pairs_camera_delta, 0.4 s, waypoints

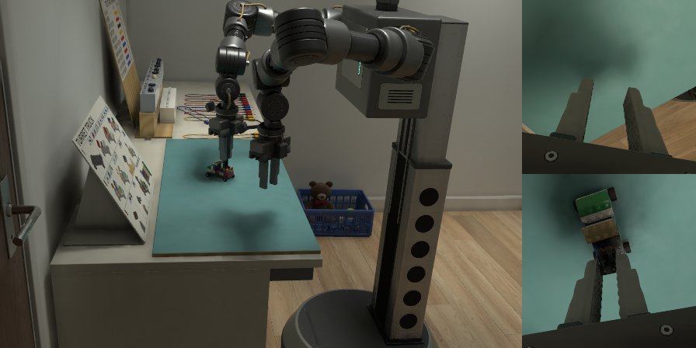R -107 -58 1722, -5 93 36, 59 -27 76, 15. L 20 20 1474, -4 93 37, 65 -25 71, 30. Base. Camera 668, 4 -93 -36

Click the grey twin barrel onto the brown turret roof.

R: position x=+0 y=-1 z=+0 rotation rx=+0.0 ry=+0.1 rz=+0.1 grip=+15 | L: position x=+0 y=+0 z=+0 rotation rx=+0.0 ry=+0.0 rz=-0.1 | base forward=+0 left=+0 turn_left=+0.0
